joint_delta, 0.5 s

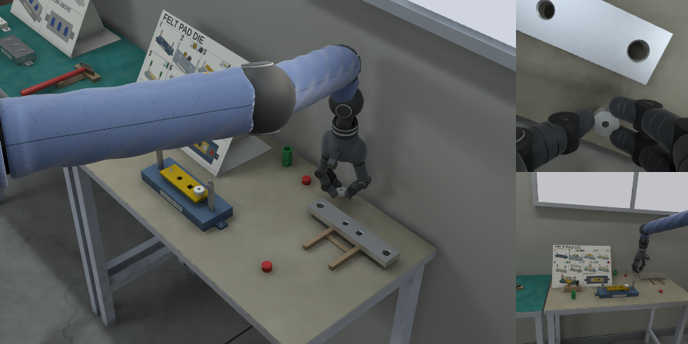R joints 85 44 -112 51 -64 11 15, 927 -634 46, 7 -2 -100, 8 100 -1, 13, tips 0 -18 177, 15 16 177, -15 19 178. Torso joints 805. Base. Camera -422 -1036 1221, 71 33 -63, 42 -91 0

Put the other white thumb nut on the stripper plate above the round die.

R551519493640473477394487t500509496i500493497m500491497 B500500500
